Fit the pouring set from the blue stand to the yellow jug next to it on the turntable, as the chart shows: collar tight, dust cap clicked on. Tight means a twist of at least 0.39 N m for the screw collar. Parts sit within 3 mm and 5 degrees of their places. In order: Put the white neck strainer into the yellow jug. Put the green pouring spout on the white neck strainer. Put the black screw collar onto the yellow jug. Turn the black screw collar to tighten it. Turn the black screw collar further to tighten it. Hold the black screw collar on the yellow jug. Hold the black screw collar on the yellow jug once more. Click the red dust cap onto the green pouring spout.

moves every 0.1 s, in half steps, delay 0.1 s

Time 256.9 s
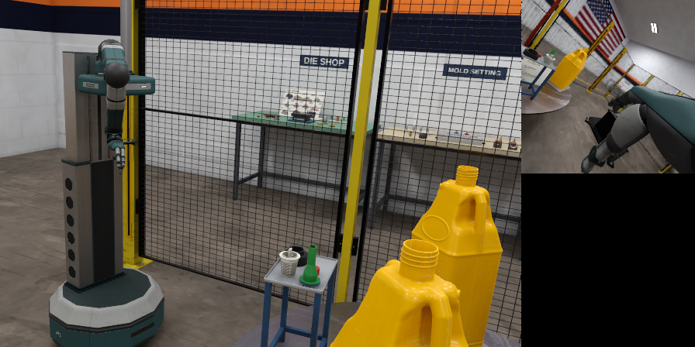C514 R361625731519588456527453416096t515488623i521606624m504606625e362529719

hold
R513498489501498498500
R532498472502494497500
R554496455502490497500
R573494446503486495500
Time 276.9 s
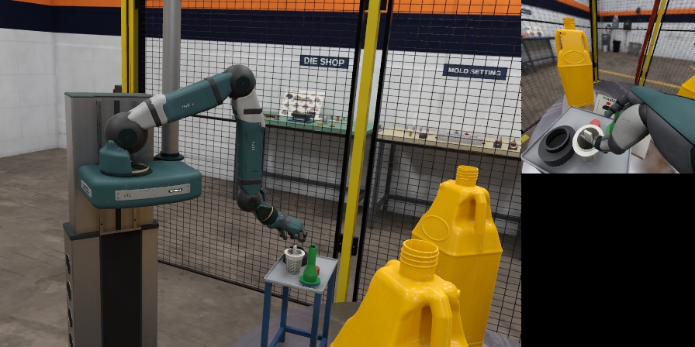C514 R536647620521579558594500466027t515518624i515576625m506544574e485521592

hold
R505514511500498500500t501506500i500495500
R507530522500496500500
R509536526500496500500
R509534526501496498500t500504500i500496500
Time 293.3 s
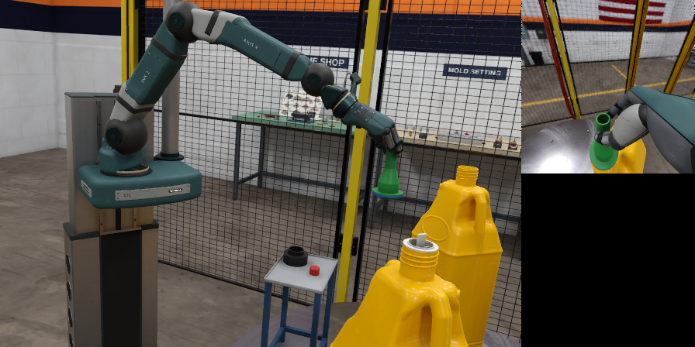C514 R580548514556576531548500412011t515527624i515562625m507544563e454484553

R532470375498516499500
R532498375498516499500
R526528394501512498500
R519550421500510497500
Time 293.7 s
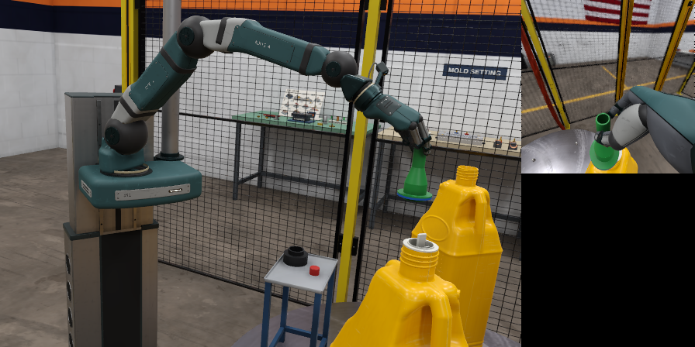C514 R587543489559577525539500408011t515527624i515562625m507544563e462493543

R511554454
R503548478498502499500
R499528492
hold
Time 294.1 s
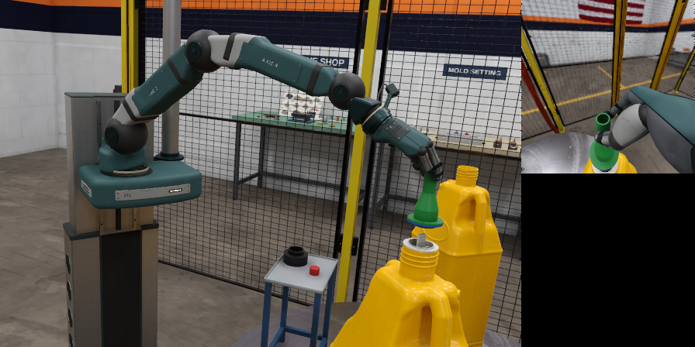C514 R589554480560577522535499406011t515527624i515562625m507544563e468501537

hold
hold
Rt503513497m500501499
hold
hold
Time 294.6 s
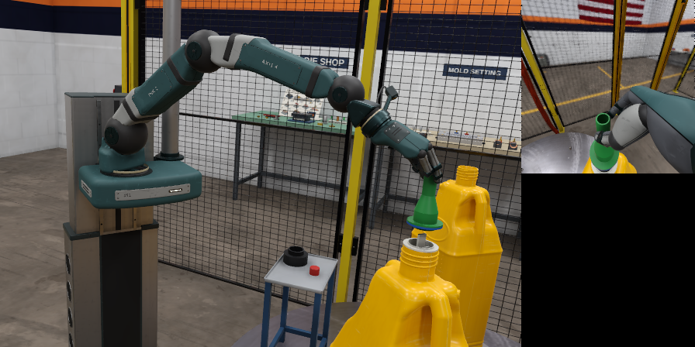C514 R589554480561576522535499406011t515527624i515562625m507544563e468501537

R500514500502502501500
R501528498505502503500
R501536498
R501536498
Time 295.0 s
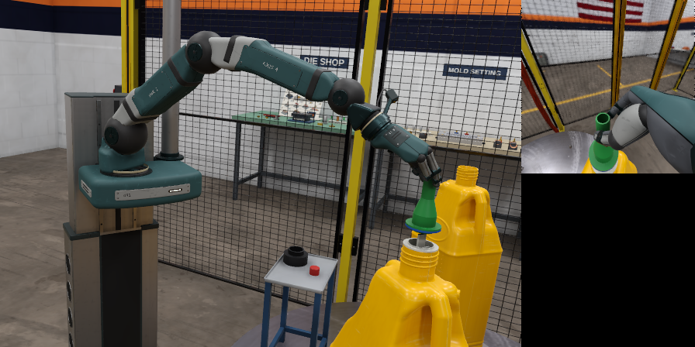C514 R589556480560576523535500406012t516527624i515562625m507545562e469502536

R500530500
R499524502
R500518500
R500514500t501513496
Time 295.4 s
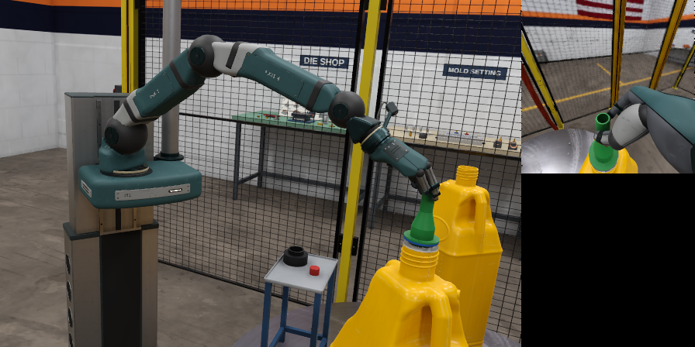C514 R589564480560577523535502406012t516527624i515562625m507545562e470504535

hold
hold
hold
Rt500510498i501491498
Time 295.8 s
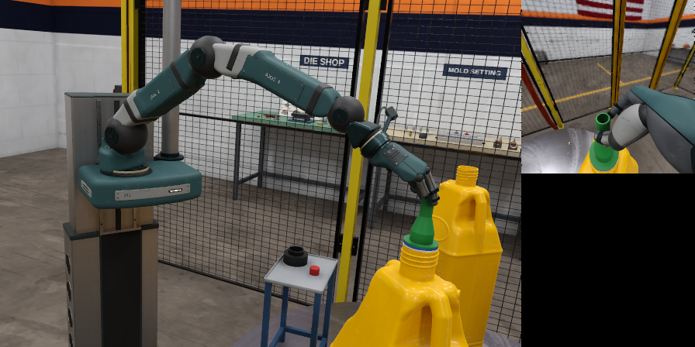C514 R589566480560577523535502406011t516527624i515562625m507545562e471504535

R498496499t500503499i500497499
Rt500499500i500501500
R496492499t501497500i500503500
R488480499501502498500t501495500i500505500
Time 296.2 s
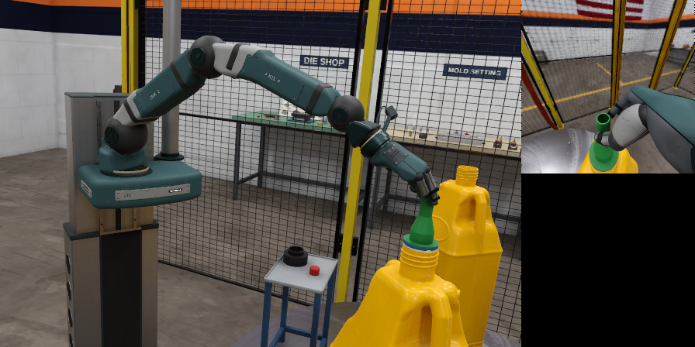C514 R589565480560577523535502406013t515526624i515564625m507545562e471504535

R477466498t500483500i500519500m500499505
R456454510500502500500t499473500i500529500m500499506
R439450530t499479500i500524500m500500506
R427460561500498500500m499500506
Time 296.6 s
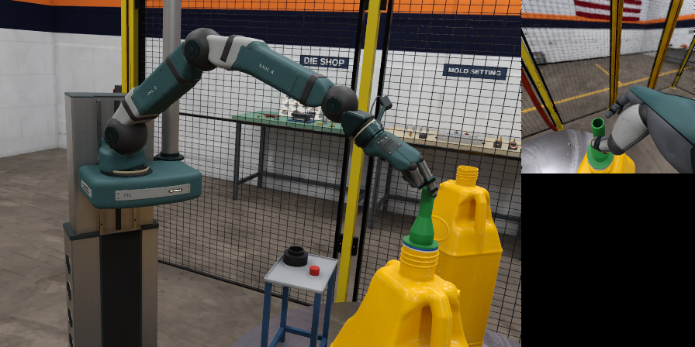C514 R584559481560576523533502406036t515511625i515581626m507544566e466498537

R425480589500494500500m499500505
R430506605500490500500m500499505
R443528612499488502500
R456548614500484503500
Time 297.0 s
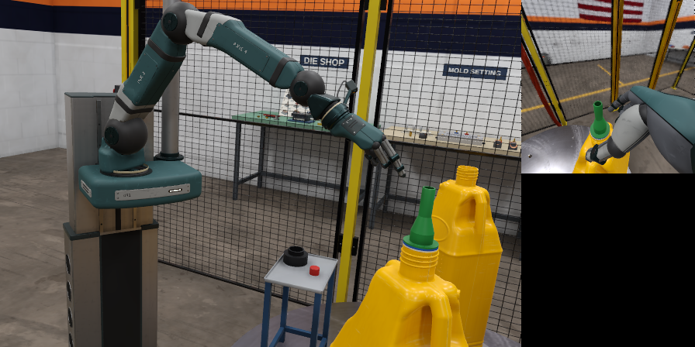C514 R569554497561576524537501407055t515499624i515594626m506544573e451484548

R463558614502484501500
R471566614502484501500
R475570612502482501500
R480574611500482500500
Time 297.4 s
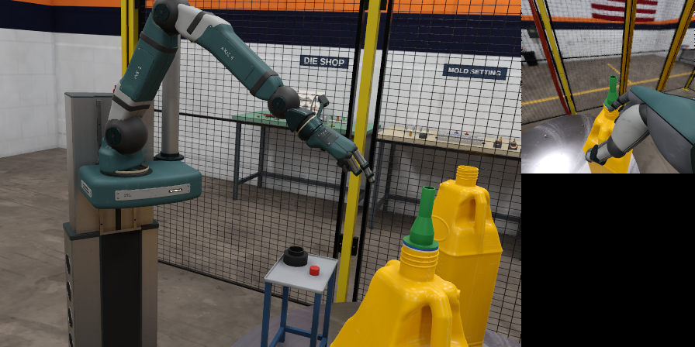C514 R560566520557576531547501411054t515499624i515594626m507543574e445480555

R481576609500480500500
R483578608500480500500
R483576608502480501500
R483578608502480501500
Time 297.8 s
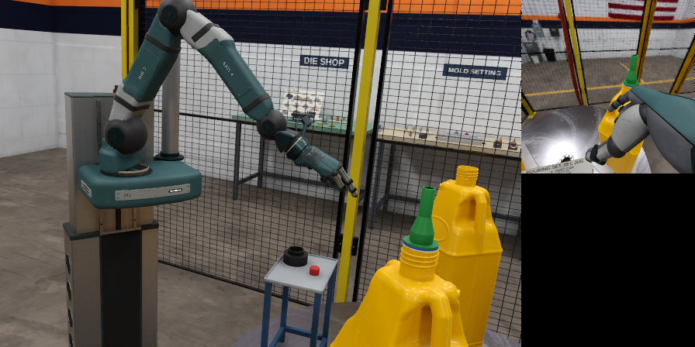C514 R555582542553576538558500419054t515499624i515594626m507543574e448481559

R483576608500480500500
R481576607501478498500
R480578608501478498500
R480578608502478501500
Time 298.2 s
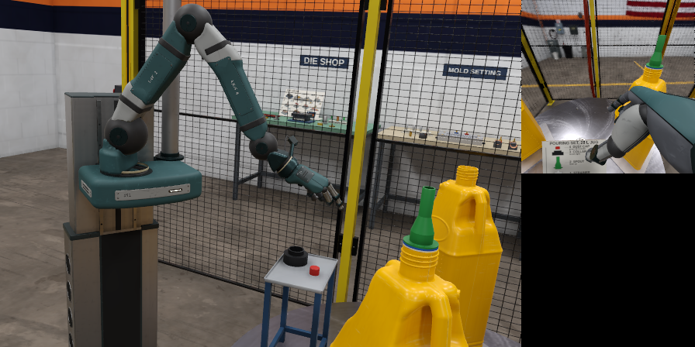C514 R551598564546576545570500428054t515499624i515594626m507543574e458486563

R481576607502478501500
R481576607501478498500
R483576608501478498500
R483578608501478498500
